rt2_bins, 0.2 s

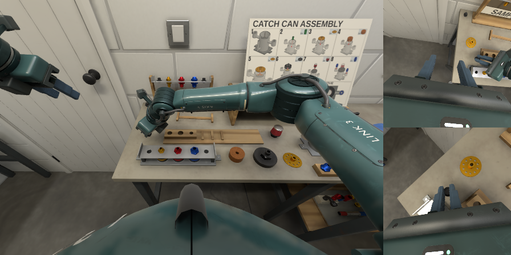R 480 169 76, 28 47 -84, 87 -50 0, 12. L 442 347 263, 49 -4 -87, -10 -100 -1, 50. Base. Head 0 46. Camera 110 0 472, 70 0 -72, 0 -100 0

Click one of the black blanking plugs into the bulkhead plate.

0 118 101 142 128 129 102 255 128 128 128 128 128 128 139 128 128 128 128 128
